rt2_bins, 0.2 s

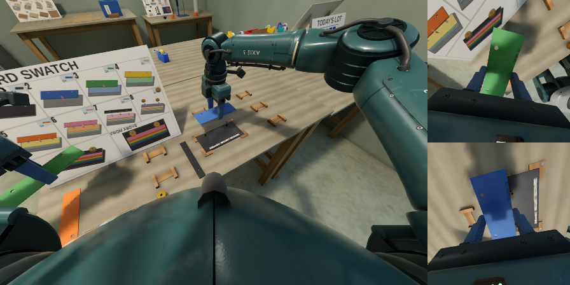R 535 -5 69, -1 0 -100, -86 -51 0, 59. L 248 384 132, 0 1 -100, -43 -90 -1, 53. Base. Head 0 52. Camera 105 0 418, 62 0 -78, 0 -100 0

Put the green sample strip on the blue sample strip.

0 130 139 119 127 127 131 137 128 128 128 128 128 128 151 128 128 128 128 128
